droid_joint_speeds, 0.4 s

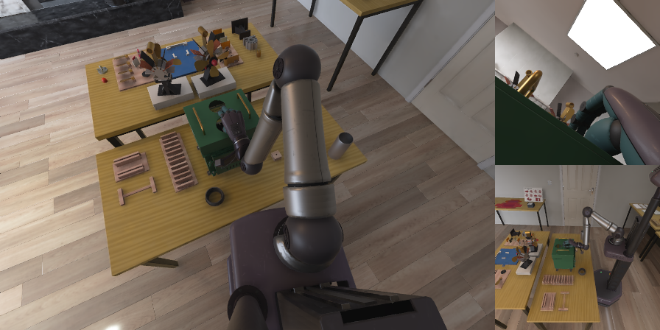R joints 3 65 19 121 -16 -104 -20, 562 167 265, 88 26 -40, 37 14 92, 0, tips 15 33 125, 21 47 122, 6 47 121, -10 43 56, -22 42 51. Torso joints 735. Base. Camera 8 146 881, 46 -7 -88, -14 -99 0

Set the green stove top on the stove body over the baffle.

[-0.01, 0.05, -0.01, -0.04, -0.01, -0.02, 0.00, 1.00, 0.000, 0.000, 0.000, 0.000, 0.000, 0.000, 0.000, 0.000, 0.000, 0.000, 0.000, 0.000, 0.000, 0.000, 0.000, -0.001, 0.000, 0.000, 0.000]
